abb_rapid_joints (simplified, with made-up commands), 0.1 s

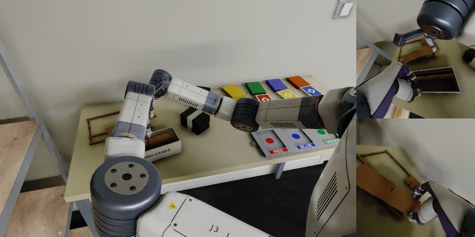R joints 55 15 -26 62 6 -81 41, 754 -265 60, 2 -1 -100, 88 -47 2, 40, tips 15 17 124, 23 71 125, 6 73 125, -10 42 56, -22 42 51. L joints 96 5 -100 66 83 -60 54, 639 -96 129, -20 -11 -97, -95 26 17, 7, tips 15 -31 124, 16 -62 125, 6 -44 75, -10 -41 66, -21 -39 59. Torso joints 682. Base. Camera 241 363 671, 39 -67 -63, -88 -48 -3
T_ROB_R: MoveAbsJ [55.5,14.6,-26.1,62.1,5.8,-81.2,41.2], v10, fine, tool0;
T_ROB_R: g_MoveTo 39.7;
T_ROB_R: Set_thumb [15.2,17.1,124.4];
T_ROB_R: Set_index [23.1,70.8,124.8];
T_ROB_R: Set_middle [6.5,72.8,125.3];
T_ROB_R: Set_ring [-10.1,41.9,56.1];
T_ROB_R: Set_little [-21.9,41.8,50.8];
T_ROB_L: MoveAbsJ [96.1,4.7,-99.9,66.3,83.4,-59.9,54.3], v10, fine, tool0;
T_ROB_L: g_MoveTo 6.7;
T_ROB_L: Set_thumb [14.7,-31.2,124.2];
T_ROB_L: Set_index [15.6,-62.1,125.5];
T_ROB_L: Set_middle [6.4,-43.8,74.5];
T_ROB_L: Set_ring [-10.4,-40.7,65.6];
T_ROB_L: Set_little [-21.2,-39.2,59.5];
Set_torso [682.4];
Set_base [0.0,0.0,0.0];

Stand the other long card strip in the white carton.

T_ROB_R: MoveAbsJ [50.2,19.2,-25.5,76.0,9.1,-81.5,35.8], v600, fine, tool0;
T_ROB_R: g_MoveTo 25.0;
T_ROB_R: Set_thumb [16.1,27.1,123.2];
T_ROB_R: Set_index [23.6,68.5,125.0];
T_ROB_R: Set_middle [6.3,66.9,123.4];
T_ROB_R: Set_ring [-10.7,42.4,55.7];
T_ROB_R: Set_little [-21.6,41.8,50.7];
T_ROB_L: MoveAbsJ [95.6,2.9,-97.8,62.1,87.8,-64.1,56.8], v200, fine, tool0;
T_ROB_L: g_MoveTo 6.6;
T_ROB_L: Set_thumb [14.8,-31.3,124.3];
T_ROB_L: Set_index [14.8,-62.3,125.6];
T_ROB_L: Set_middle [6.4,-43.7,73.9];
T_ROB_L: Set_ring [-10.5,-40.8,65.5];
T_ROB_L: Set_little [-20.8,-39.0,59.5];
Set_base [0.1,0.0,0.0];
